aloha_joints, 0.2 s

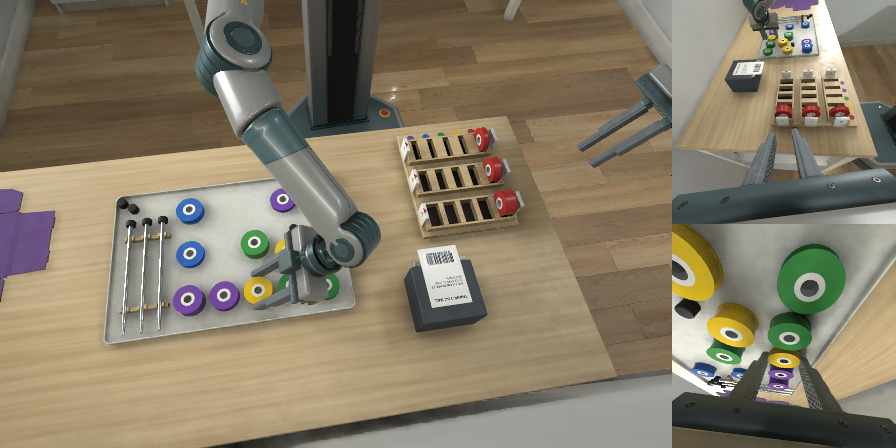R joints 90 14 -118 48 -105 95 -52, 778 -354 27, -4 -67 -74, 100 -6 0, 55. L joints 93 57 -92 79 -51 71 -68, 682 314 166, 9 -66 -74, -99 -12 0, 28. Torso joints 654. Base. Camera 1021 -265 786, -42 10 -90, 20 98 2
[1.618, 0.996, -1.611, 1.385, -0.885, 1.235, -1.178, 0.22, 1.565, 0.245, -2.062, 0.833, -1.826, 1.653, -0.900, 0.43, 0.654, 0.000, 0.000, 0.000]

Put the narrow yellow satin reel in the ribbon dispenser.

[1.618, 0.997, -1.611, 1.386, -0.885, 1.234, -1.178, 0.22, 1.621, 0.271, -2.044, 0.903, -1.804, 1.694, -0.890, 0.35, 0.654, 0.000, 0.000, 0.000]
